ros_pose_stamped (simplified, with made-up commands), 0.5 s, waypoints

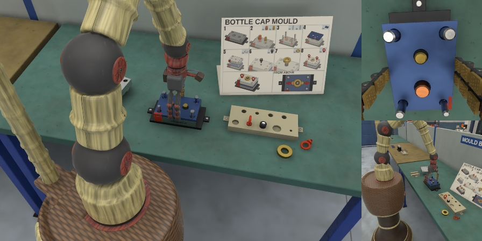R 484 134 911, 0 1 -100, -92 -40 -1, 109. Base. Camera -203 -402 1807, 53 40 -75, 59 -81 -2
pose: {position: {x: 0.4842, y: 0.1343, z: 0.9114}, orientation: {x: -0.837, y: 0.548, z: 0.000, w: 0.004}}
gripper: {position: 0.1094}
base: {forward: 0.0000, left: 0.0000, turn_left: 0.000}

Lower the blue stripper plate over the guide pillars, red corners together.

pose: {position: {x: 0.4834, y: 0.1339, z: 0.9101}, orientation: {x: -0.837, y: 0.548, z: 0.001, w: 0.004}}
gripper: {position: 0.1315}
base: {forward: -0.0002, left: -0.0001, turn_left: 0.000}
